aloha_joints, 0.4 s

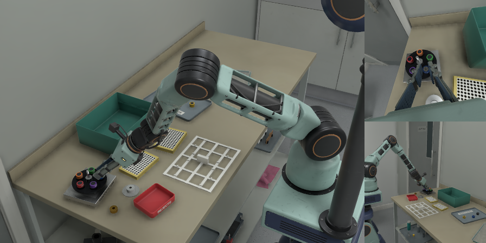R joints -39 53 -34 110 141 32 52, 660 152 74, 66 22 -72, 32 -95 1, 20. Torso joints 407. Base. Camera -130 913 1035, 43 -69 -59, -86 -51 -3
[-0.685, 0.932, -0.598, 1.924, 2.462, 0.562, 0.912, 0.15, 0.407, 0.000, 0.000, 0.000]

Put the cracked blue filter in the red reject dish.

[-0.675, 0.807, -0.595, 1.952, 2.328, 0.500, 0.971, 0.09, 0.407, 0.000, 0.000, 0.000]
